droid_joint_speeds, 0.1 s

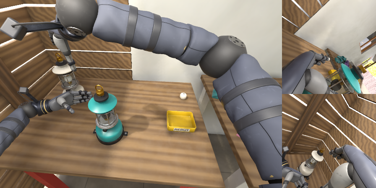R joints 103 6 -75 90 53 -69 57, 568 159 1185, 35 23 -91, 77 48 42, 96, tips 15 -12 123, 21 106 124, 4 106 125, -13 107 122, -28 104 102. L joints 52 37 -50 51 151 -76 -8, 596 178 952, -48 -88 0, -88 48 0, 96, tips 15 12 123, 21 -106 124, 4 -106 125, -13 -107 122, -28 -104 102. Torso joints 648. Base. Head -9 41. Camera 133 -13 1368, 75 -12 -66, -16 -99 0

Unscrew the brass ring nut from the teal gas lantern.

[0.02, -0.13, -0.01, -0.18, 0.26, -0.77, 0.54, 0.00, 0.000, 0.000, 0.000, 0.000, 0.000, 0.000, 0.000, 0.000, 0.000, 0.000, 0.000, 0.000, 0.000, 0.000, 0.000, 0.00, 0.00, 0.00, 0.01, 0.00, 0.00, 0.00, 0.00, 0.000, 0.000, 0.000, 0.000, 0.000, 0.000, 0.000, 0.000, 0.000, 0.000, 0.000, 0.000, 0.000, 0.000, 0.000, 0.000, 0.000, 0.000, 0.00, 0.00, 0.00]
